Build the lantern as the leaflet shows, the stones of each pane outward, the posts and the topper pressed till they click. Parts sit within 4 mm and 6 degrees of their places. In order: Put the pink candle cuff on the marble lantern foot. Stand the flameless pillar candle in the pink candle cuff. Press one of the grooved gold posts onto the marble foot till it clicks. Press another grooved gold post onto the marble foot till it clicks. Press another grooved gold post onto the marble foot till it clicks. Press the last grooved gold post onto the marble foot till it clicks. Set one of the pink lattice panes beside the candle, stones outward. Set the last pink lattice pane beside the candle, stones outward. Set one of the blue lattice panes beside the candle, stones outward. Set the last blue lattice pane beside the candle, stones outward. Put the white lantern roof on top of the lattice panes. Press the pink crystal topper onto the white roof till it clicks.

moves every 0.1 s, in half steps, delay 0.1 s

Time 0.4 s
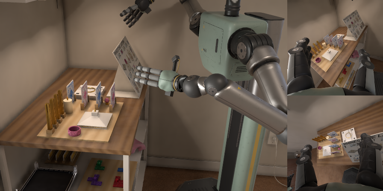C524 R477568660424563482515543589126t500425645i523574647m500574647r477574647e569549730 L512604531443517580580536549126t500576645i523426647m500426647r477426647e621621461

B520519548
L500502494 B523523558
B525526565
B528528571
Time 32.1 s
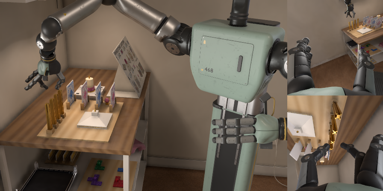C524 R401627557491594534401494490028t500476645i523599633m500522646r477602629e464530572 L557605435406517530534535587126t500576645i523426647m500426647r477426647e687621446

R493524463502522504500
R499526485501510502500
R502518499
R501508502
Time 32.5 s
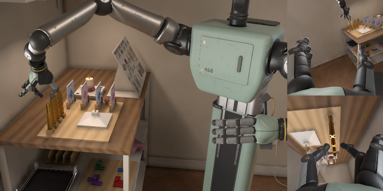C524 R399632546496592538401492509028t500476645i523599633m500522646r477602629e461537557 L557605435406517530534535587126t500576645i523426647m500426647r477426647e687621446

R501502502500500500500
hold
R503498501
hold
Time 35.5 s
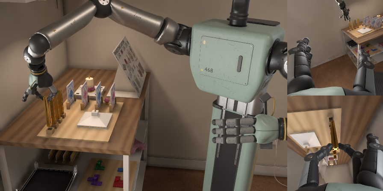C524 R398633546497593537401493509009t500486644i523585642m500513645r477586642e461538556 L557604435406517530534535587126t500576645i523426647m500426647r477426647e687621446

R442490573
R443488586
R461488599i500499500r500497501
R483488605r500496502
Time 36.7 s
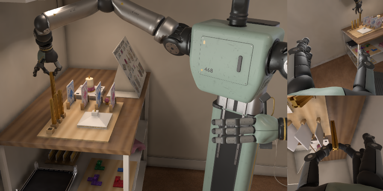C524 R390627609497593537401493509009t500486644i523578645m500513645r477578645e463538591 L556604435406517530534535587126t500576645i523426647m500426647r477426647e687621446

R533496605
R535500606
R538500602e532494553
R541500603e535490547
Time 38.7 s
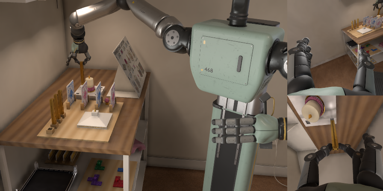C524 R413635676496592538401493509009t500486644i523578645m500513645r477578645e482541624 L556604435406517530534535587126t500576645i523426647m500426647r477426647e687621446

R509504500497494504500
R507502501496496502500
R503502501498498501500
hold
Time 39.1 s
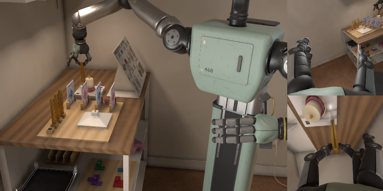C524 R414636676494593537401491506009t500486644i523578645m500513645r477578645e484540626 L557604435406517530534535587126t500576645i523426647m500426647r477426647e687621446

hold
hold
hold
hold
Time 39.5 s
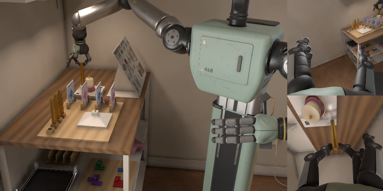C524 R414636676494593537401491506009t500486644i523578645m500513645r477578645e484540626 L556604435406517530534535587126t500576645i523426647m500426647r477426647e687621446

hold
R504496500
hold
hold
hold
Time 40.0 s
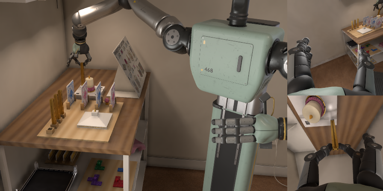C524 R414636676494593537401491506009t500486644i523578645m500513645r477578645e484540626 L556604435406517530534535587126t500576645i523426647m500426647r477426647e687621446

hold
R502498499
hold
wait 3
R502500499
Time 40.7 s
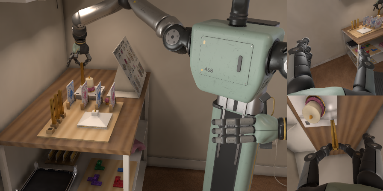C524 R414636675494593537401491506009t500486644i523578645m500513645r477578645e484540626 L556604435406517530534535587126t500576645i523426647m500426647r477426647e687621446

R502502499
R503502501
R503504501
R503506501
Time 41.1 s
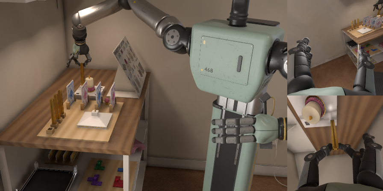C524 R414637675494593537401491506009t500486644i523578645m500513645r477578645e484540626 L556604435406517530534535587126t500576645i523426647m500426647r477426647e687621446

R503508501
R503508501
R503508501498498501500
R503508501
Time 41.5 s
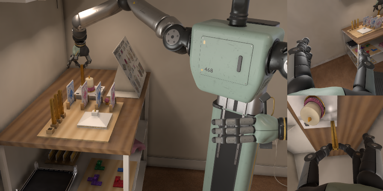C524 R414639676494593537401491505009t500486644i523578645m500513645r477578645e483542626 L556604435406517530534535587126t500576645i523426647m500426647r477426647e687621446

R503508501
R503508501
R502508499
R503498501m500461474
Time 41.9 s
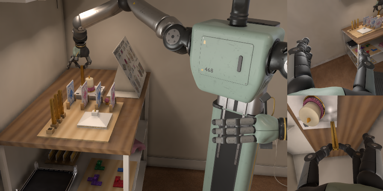C524 R414641676493593536401491505009t500486643i523578645m500513645r477578645e483543626 L557605435406517530534535587126t500576645i523426647m500426647r477426647e687621446

R503498501
hold
hold
hold
hold
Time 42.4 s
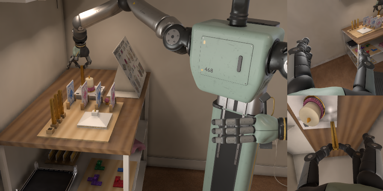C524 R414641676493593536401491505009t500486643i523578645m500513645r477578645e483542626 L556604435406517530534535587126t500576645i523426647m500426647r477426647e687621446

R504506500
R504512500
R504518500t500526485m500460473
R504524500
R504528498
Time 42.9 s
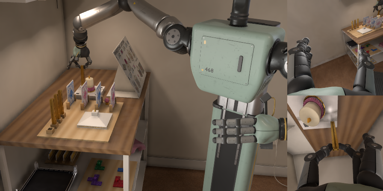C524 R414641676493593537401490505009t500487643i523578645m500513645r477578645e483543627 L557605435406517530534535587126t500576645i523426647m500426647r477426647e687621446

R503532496t500527485m500458472
R501530497t500527485m500457471
Rt500527484m500455468
R503516501m500454467
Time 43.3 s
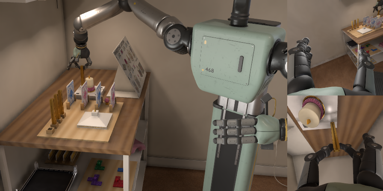C524 R414642676492593537401490505008t500489642i523578645m500514645r477578645e484543627 L557605435406517530534535587126t500576645i523426647m500426647r477426647e687621446

R503508501t500528483m500453466
R501500502
R500492500
R500492500
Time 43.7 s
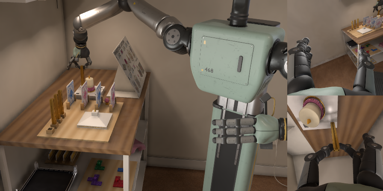C524 R414642676493593536401490505008t500488642i523578645m500514645r477578645e484543627 L557605435406517530534535587126t500576645i523426647m500426647r477426647e687621446

R501492502
Rt500528483m500455467
Rm500456468
Rt500522489m500464479
R503492501t500508497m500486495
R503490501t500499500m500499500
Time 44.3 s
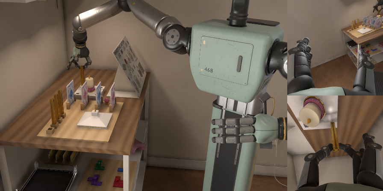C524 R414641676494593536401491505009t500488643i523578645m500514646r477578645e483543627 L556604435406517530534535587126t500576645i523426647m500426647r477426647e687621446

Rm500500499
Rt500500499m500500499
Rm500500499
R503498501t500499499m500502499
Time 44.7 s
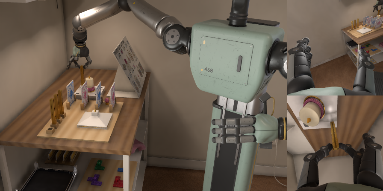C524 R414640676493593536401491505014t500485644i523578645m500516646r477578645e484542627 L556604435406517530534535587126t500576645i523426647m500426647r477426647e687621446

Rt500495500i500508496m500505500r500508496
Rt500492501i500514492m500506501r500514492
R504496500i500514492m500504501r500514492
R504482500t500496501i500513491r500513491
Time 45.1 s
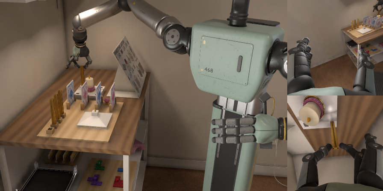C524 R414640676493593536401491505021t500481643i523584642m500520646r477585642e483542626 L556604435406517530534535587126t500576645i523426647m500426647r477426647e687621446

R504466498t500498501i500512491r500511491
R501460486500494500500i500509493r500509493
R501462470499486498500i500506495
R499470444499476498500
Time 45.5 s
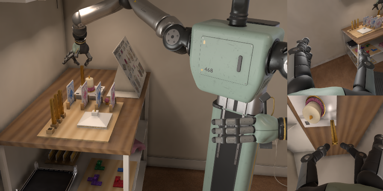C524 R413635674493593536400491503027t500477644i523600632m500521646r477600631e485539626 L556604435406517530534535587126t500576645i523426647m500426647r477426647e687621446

R494482419497466499500
R493486401498458501500
R495488395500456500500
R494488394500456500500e514468488
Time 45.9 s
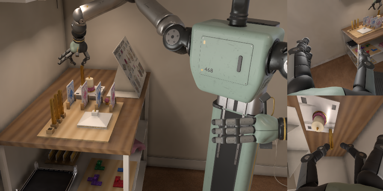C524 R412630658485593533403492479027t500477645i523602629m500521646r477602629e490531625 L556604435406517530534535587126t500576645i523426647m500426647r477426647e687621446

R493490392500458500500
R494494394499460498500
R492496395499462498500
R491498393498462501500
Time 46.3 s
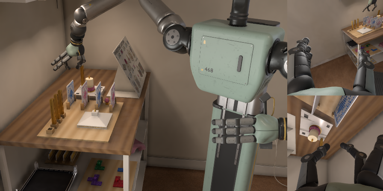C524 R409629634476593527414493449027t500477645i523602629m500521646r477602629e492526623 L556605435406517530534535587126t500576645i523426647m500426647r477426647e687621446

R493498392498464501500
R494498394500464500500e484496479
R492498395500464500500e480498477
R492498395500464500500e479502478
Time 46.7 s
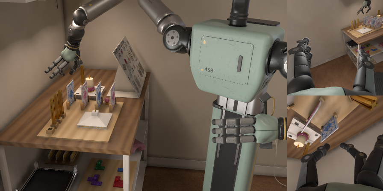C524 R407629610470593519432493427027t500477645i523602629m500521646r477602629e489525619 L556604435406517530534535587126t500576645i523426647m500426647r477426647e687621446

R492498395499462498500e477504479
R495500395497460499500e474506478
R495500395498460501500e473506476
R493498396499460503500e473508472
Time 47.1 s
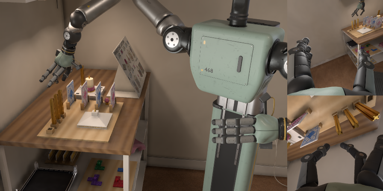C524 R404629586466594510456493410027t500477645i523602629m500521646r477602629e484525614 L556604435406517530534535587126t500576645i523426647m500426647r477426647e687621446

R493498401499460503500e472508470
R495504416500466500500
R498512437498476501500
R500520466498486501500
